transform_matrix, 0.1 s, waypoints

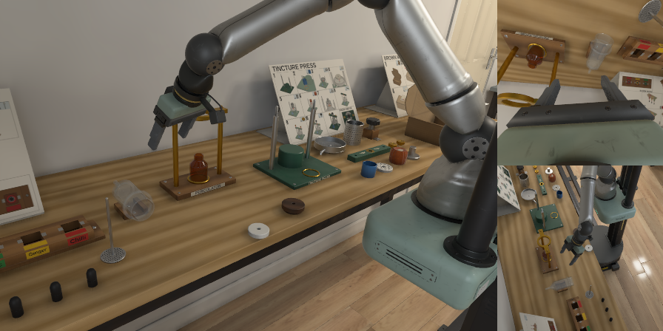R 475 480 1047, 48 11 -87, -27 96 -3, 80. Camera -243 859 1353, 69 -59 -42, -63 -77 6
matrix: -0.833 -0.267 0.485 0.475 -0.246 0.963 0.109 0.480 -0.496 -0.028 -0.868 1.047; gripper: 0.080

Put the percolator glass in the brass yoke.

matrix: -0.836 -0.200 0.511 0.470 -0.182 0.980 0.086 0.498 -0.518 -0.021 -0.855 1.024
